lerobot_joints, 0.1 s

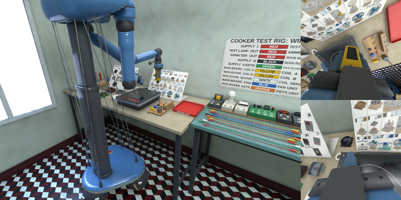R joints -36 -9 99 -24 -35 37, 503 28 160, 80 30 -51, 27 -95 -13, 0. L joints -38 43 61 0 -104 4, 543 -150 248, -1 0 -100, -57 -82 0, 46. Torso joints 788. Base. Camera -690 -987 612, 74 56 -38, 60 -80 -2
{"right_j1.pos": -36.1, "right_j2.pos": -8.7, "right_j3.pos": 99.5, "right_j4.pos": -23.8, "right_j5.pos": -34.9, "right_j6.pos": 36.7, "right_grip.pos": 0, "left_j1.pos": -38.3, "left_j2.pos": 42.7, "left_j3.pos": 61.4, "left_j4.pos": 0.1, "left_j5.pos": -104.4, "left_j6.pos": 3.6, "left_grip.pos": 49, "t1.pos": 787.9, "forward.pos": 0.0, "left.pos": 0.0, "turn_left.pos": 0.0}

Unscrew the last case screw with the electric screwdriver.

{"right_j1.pos": -36.3, "right_j2.pos": -8.7, "right_j3.pos": 99.5, "right_j4.pos": -24.2, "right_j5.pos": -35.0, "right_j6.pos": 37.1, "right_grip.pos": 0, "left_j1.pos": -36.5, "left_j2.pos": 39.9, "left_j3.pos": 68.9, "left_j4.pos": -0.6, "left_j5.pos": -107.0, "left_j6.pos": 3.2, "left_grip.pos": 36, "t1.pos": 788.4, "forward.pos": 0.0, "left.pos": 0.0, "turn_left.pos": 0.0}
